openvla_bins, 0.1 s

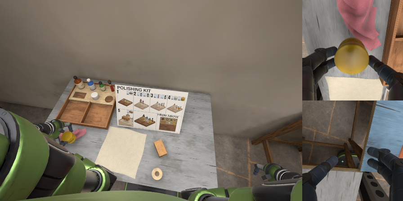R 501 371 624, 11 64 76, 11 75 -65, 53, tips 0 -36 146, 12 34 146, -12 34 146. L -475 202 774, 0 53 85, 28 -81 51, 51, tips 0 34 145, 12 -35 147, -12 -34 147. Base. Camera 887, 0 -53 -85

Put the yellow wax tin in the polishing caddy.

128 128 128 128 128 128 108 128 128 128 128 128 128 128 128 128 138 113 137 128 131 133 73 128 128 128 128 128 128 128 128 128 128 128 128
